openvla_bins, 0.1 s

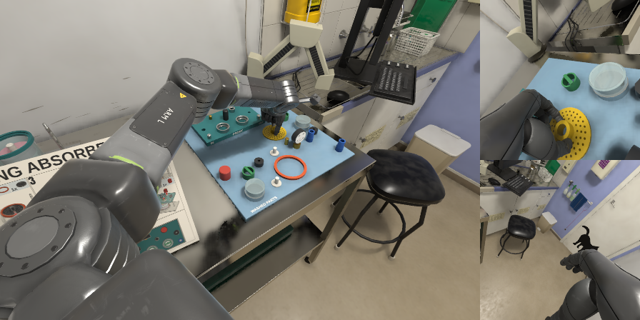R 536 87 9, 0 70 71, 66 -53 53, 96, tips 15 -12 123, 21 106 124, 4 106 125, -13 107 122, -28 104 102. L 131 -118 854, 0 70 71, 9 71 -70, 15, tips 15 -25 124, 15 -67 126, 6 -44 66, -10 -40 59, -21 -40 53. Base. Head 41 45. Camera 551, 0 -70 -71

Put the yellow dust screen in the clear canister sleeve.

128 128 128 128 128 128 255 128 128 128 128 128 128 128 128 128 128 128 128 128 128 128 128 126 125 128 128 128 1 128 128 128 128 128 128 128 128 127 128 128 128 128 128 127 128 128 128 128 128
